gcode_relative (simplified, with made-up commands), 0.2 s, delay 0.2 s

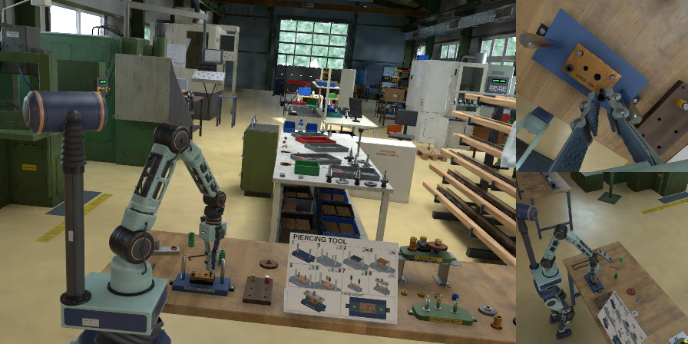R 360 -217 108, 2 0 -100, 78 -63 2, 12. Base. Camera -1326 -420 906, 97 3 -23, 5 -100 8

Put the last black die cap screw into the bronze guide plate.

G91 G1 X0.1 Y0.0 Z-4.5 A0.0 B0.0 C0.0 S0.0
